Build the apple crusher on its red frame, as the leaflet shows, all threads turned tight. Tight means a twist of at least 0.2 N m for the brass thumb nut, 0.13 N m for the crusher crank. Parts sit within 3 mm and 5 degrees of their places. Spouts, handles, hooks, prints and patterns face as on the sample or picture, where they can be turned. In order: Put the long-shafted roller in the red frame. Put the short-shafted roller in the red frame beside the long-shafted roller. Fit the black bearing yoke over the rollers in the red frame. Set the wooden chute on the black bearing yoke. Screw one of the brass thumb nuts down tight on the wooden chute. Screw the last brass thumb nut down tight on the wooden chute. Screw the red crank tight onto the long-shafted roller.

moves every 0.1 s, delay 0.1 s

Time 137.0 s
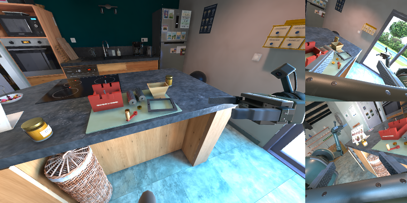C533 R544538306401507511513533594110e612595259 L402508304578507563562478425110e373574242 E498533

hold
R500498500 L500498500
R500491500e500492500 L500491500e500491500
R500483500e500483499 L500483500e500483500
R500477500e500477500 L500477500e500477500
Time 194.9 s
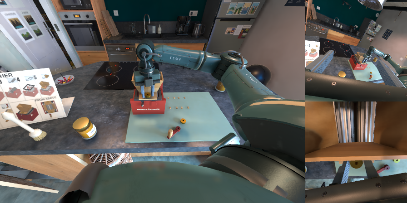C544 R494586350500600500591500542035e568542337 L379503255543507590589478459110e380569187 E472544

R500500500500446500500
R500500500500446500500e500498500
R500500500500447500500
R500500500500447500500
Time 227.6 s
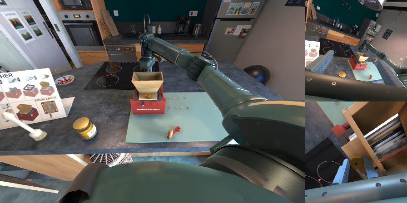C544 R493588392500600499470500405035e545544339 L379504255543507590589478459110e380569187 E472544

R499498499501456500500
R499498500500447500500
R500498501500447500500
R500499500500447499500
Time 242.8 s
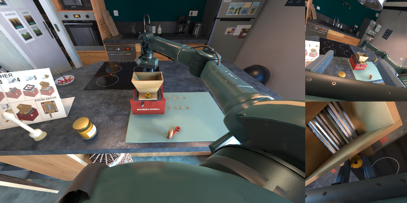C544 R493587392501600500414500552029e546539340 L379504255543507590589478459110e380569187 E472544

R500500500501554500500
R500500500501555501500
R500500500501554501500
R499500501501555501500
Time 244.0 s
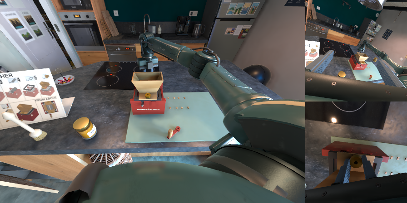C544 R492587392500600500598500518029e546541340 L379504255543507590589478459110e380569187 E472544

R500500502501554500500
R500500502501554500500
R500500502501555500500
R501500502501555500500
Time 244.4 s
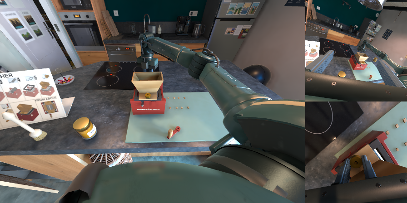C544 R492588392500600500582500442029e546541340 L379504255543507590589478459110e380569187 E472544

R501500502501555500500
R501500502501555500500
R501500502501555500500
R501500501501555500500
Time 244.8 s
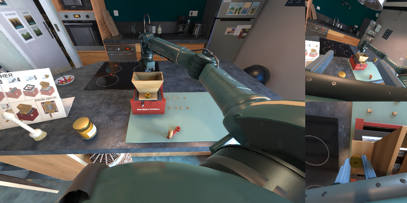C544 R492588392500600500514500401029e546542340 L379504255543507590589478459110e380569187 E472544

R501500501501550500500
R501500501501532500500
R501500501501512499500
hold
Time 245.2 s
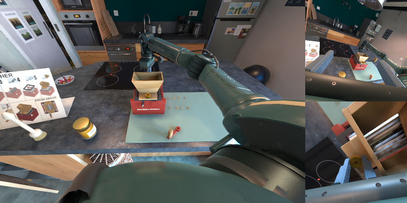C544 R492588392500600500466500406029e545543340 L379504255543507590589478459110e380569187 E472544

hold
R501500501501498500510
R501500501501493500506
R501500501501476499500
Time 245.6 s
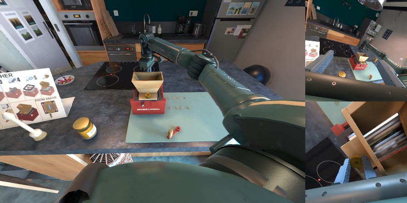C544 R493588392500600500468500405034e546543340 L379504255543507590589478459110e380569187 E472544

R500499500500458499500
R499499499500450500500
R499500499500448500500
R500500500500448500500
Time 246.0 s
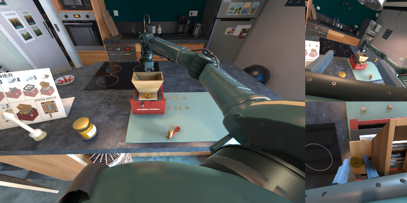C544 R493587392500600500537500407035e546542340 L379504255543507590589478459110e380569187 E472544

R500500500500448499500
R500500500500448499500
R500500500500449500500
R500500501500448500500
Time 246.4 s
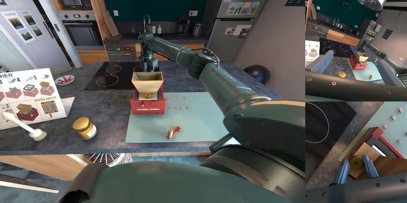C544 R493587392501600501591500459035e546541340 L379504255543507590589478459110e380569187 E472544

R500500501500448500500
R500500500499448499500
R500500499500448499500
R500500499500448500500
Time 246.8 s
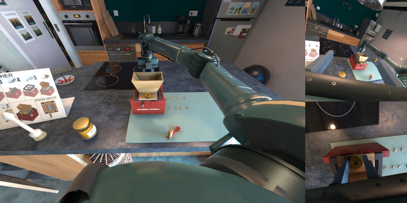C544 R492587392501600501594499534035e546540340 L379504255543507590589478459110e380569187 E472544

R501500500500449500500
R500500501499448500500
R500500500499451499482
R500500500500467500500
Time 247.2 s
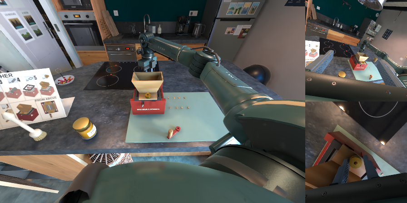C544 R493587392501600500546500589035e546540340 L379504255543507590589478459110e380569187 E472544

R500500500500488500500
R500500500500517500500
R499500500500540500500
R500500500501551500500
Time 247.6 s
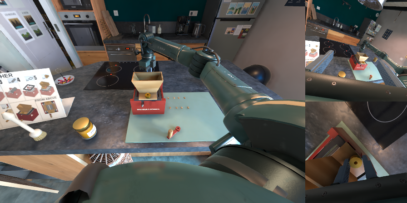C544 R493587392501600500560500580029e546540340 L379504255543507590589478459110e380569187 E472544

R500500501501552500500
R500500501501552500500
R500500501501553500500
R500500501501552500500
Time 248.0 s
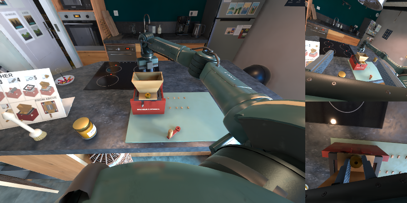C544 R493587392501600500599499516029e546541340 L379504255543507590589478459110e380569187 E472544

R500500501501553500500
R500500500501552501500
R500500500500554501500
R500500500500554501500
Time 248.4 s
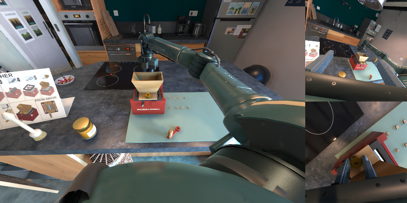C544 R493587392500600501583500444030e546541340 L379504255543507590589478459110e380569187 E472544

R500500500500551500500
R500500501500533500500
R500500501
hold
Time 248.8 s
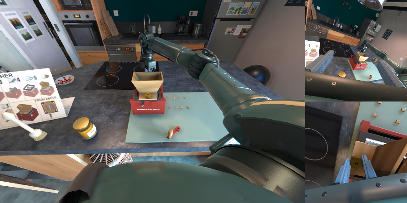C544 R493587392501600500548500412030e546542340 L379504255543507590589478459110e380569187 E472544

hold
R499500500501515500500
R499500500501526500500
R499500501500520501500
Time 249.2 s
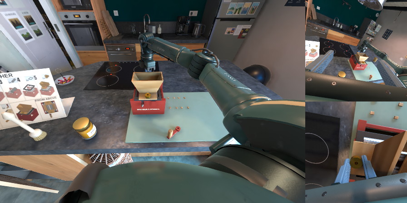C544 R493587392501600501531500405029e546542340 L379504255543507590589478459110e380569187 E472544

R500500501500508501500
hold
hold
R499500501500501500510
R499500501500501500507
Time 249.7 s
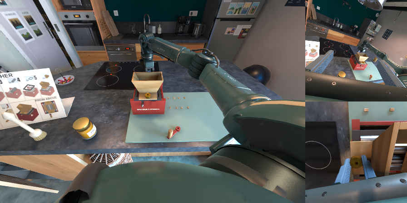C544 R493587392501600500524500403028e546542340 L379504255543507590589478459110e380569187 E472544

hold
hold
hold
hold
R500488501500497501500 L510507508499501501460
